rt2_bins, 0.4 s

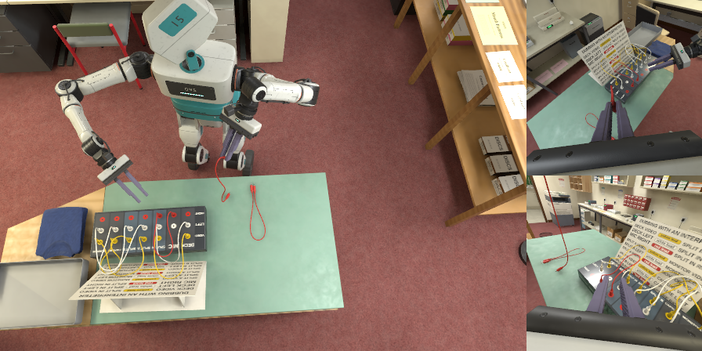R 608 -106 199, 50 71 -49, 82 -58 -1, 26. L 479 224 425, 53 -29 -79, -48 -88 0, 10. Base. Camera 962 401 1507, -37 -3 -93, -15 99 2

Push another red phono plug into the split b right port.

0 109 141 130 128 128 151 185 138 97 193 108 96 88 255 128 128 128
